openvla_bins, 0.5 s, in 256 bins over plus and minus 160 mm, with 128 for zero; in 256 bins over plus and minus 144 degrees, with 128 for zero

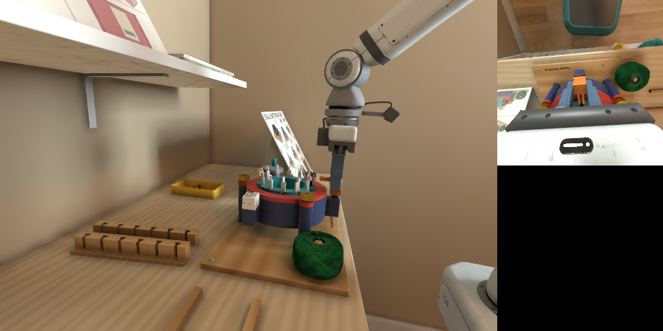R 184 36 557, -3 98 22, -25 20 -95, 23. Base. Camera 1060, 3 -98 -22

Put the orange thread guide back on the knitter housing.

128 137 130 128 128 128 0 128 128 128
